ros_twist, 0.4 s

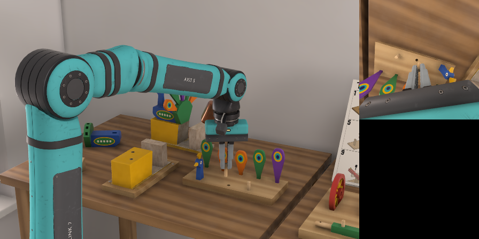R 593 -214 84, 0 0 -100, -34 94 0, 7. Base. Camera -848 -605 745, 89 32 -34, 34 -94 -1

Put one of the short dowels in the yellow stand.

twist: {linear: {x: -0.046, y: 0.211, z: 0.087}, angular: {x: 0.00, y: 0.00, z: 0.20}}
gripper: {position: 0.000}
cmd_vel: {linear: {x: 0.000, y: 0.000}, angular: {z: 0.000}}
